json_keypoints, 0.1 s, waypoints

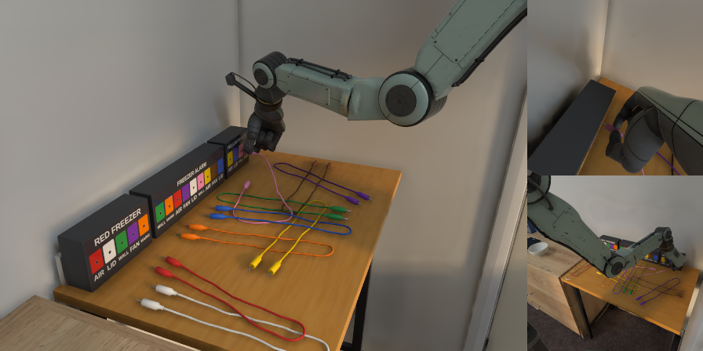R 703 -165 44, 24 32 -92, 9 -95 -30, 0, tips 22 43 128, 25 68 131, 8 54 75, -13 52 68. Camera 131 798 494, 44 -80 -41, -88 -48 0
{"arm": {"points": [674.1, -202.7, 153.9, 702.2, -155.4, 46.8, 704.0, -174.4, 40.8], "thumb": [22.1, 43.5, 128.4], "index": [24.6, 67.5, 130.8], "middle": [8.0, 54.3, 75.4], "ring": [-13.4, 51.6, 67.8]}}

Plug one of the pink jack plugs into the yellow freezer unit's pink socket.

{"arm": {"points": [675.5, -202.7, 153.9, 703.2, -154.6, 47.1, 705.0, -173.6, 40.9], "thumb": [27.1, 66.5, 115.4], "index": [29.6, 45.5, 115.8], "middle": [8.0, 53.3, 76.4], "ring": [-14.2, 51.5, 68.0]}}
